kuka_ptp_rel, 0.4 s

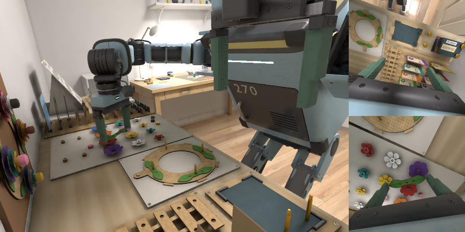R joints 127 36 -95 94 -85 88 -64, 550 -178 56, 0 0 -100, 85 53 0, 99. L joints 154 48 -99 99 -66 102 -128, 489 263 240, 0 0 -100, 0 100 0, 110. Torso joints 339. Base. Camera 713 424 298, -50 -80 -33, -83 55 -7

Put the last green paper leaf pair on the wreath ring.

R: PTP_REL {A1 1.01, A2 -3.36, A3 -0.78, A4 7.53, A5 0.92, A6 -1.21, A7 27.26}
R: GRIP(97.9)
L: PTP_REL {A1 -0.06, A2 0.01, A3 -0.03, A4 0.01, A5 -0.03, A6 -0.04, A7 -0.02}
